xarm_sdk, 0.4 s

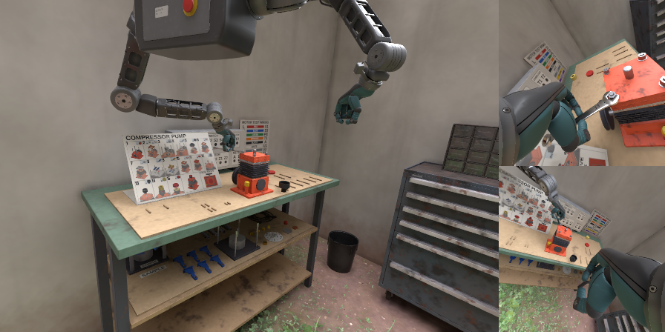R 295 -379 382, 0 1 -100, 65 76 0, 7, tips 17 31 106, 18 62 107, 7 44 74, -10 40 66. L 395 166 194, 3 -1 -100, -99 -12 -3, 2, tips 18 -34 106, 19 -57 107, 7 -45 62, -10 -43 55. Base. Camera -560 -548 425, 83 51 -24, 54 -84 6
right.set_servo_cartesian([294.7, -379.1, 381.8, 179.8, -0.3, 139.6])
right.set_gripper_position(59)
right.move_thumb(17.3, 31.3, 105.9)
right.move_index(18.2, 62.2, 107.3)
right.move_middle(6.6, 43.7, 73.9)
right.move_ring(-9.8, 40.4, 65.7)
left.set_servo_cartesian([395.3, 166.3, 194.2, -178.1, -1.0, -83.1])
left.set_gripper_position(22)
left.move_thumb(18.3, -33.7, 106.2)
left.move_index(18.6, -56.9, 107.1)
left.move_middle(6.8, -45.4, 62.4)
left.move_ring(-9.9, -43.2, 55.4)
base.move(0.0, 0.0, 0.0)

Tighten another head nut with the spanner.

right.set_servo_cartesian([295.1, -379.0, 381.9, 179.8, -0.3, 139.6])
right.set_gripper_position(54)
right.move_thumb(17.4, 31.4, 105.9)
right.move_index(18.2, 61.7, 107.2)
right.move_middle(6.6, 43.7, 73.3)
right.move_ring(-9.9, 40.4, 65.8)
left.set_servo_cartesian([402.5, 167.3, 195.0, -177.9, -1.4, -86.7])
left.set_gripper_position(0)
left.move_thumb(18.1, -40.6, 102.5)
left.move_index(20.4, -50.3, 103.4)
left.move_middle(6.8, -45.4, 62.3)
left.move_ring(-9.8, -42.8, 55.8)
base.move(0.2, 0.1, 0.0)
